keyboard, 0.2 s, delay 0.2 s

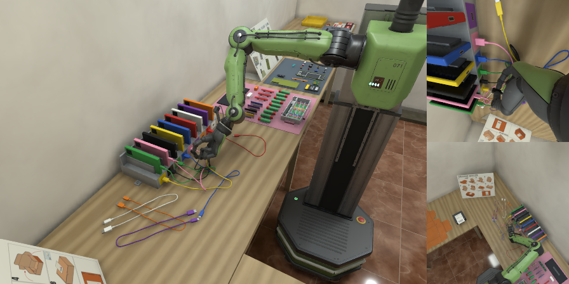R -96 686 781, -86 6 -51, 8 100 -2, 1, tips 20 36 106, 22 58 108, 6 46 62, -10 43 56. Base. Camera 789, -2 63 78, 100 2 0

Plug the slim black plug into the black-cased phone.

> x1 thumb 0 -4 2 index -1 3 2
